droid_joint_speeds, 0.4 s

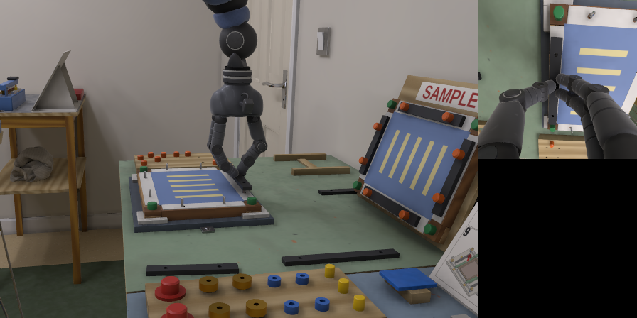R joints 114 24 -118 105 -67 16 -23, 747 -69 75, 1 1 -100, -98 -21 -1, 0, tips 0 -14 176, 15 7 177, -15 7 177. Torso joints 625. Base. Camera 721 -1117 339, 3 97 -23, 100 -2 3

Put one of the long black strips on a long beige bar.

[-0.01, 0.00, 0.00, 0.00, 0.00, -0.01, 0.00, 1.00, 0.000, 0.000, 0.000, 0.000, 0.000, 0.000, 0.000, 0.000, 0.000, 0.000, 0.000, 0.000, 0.000]
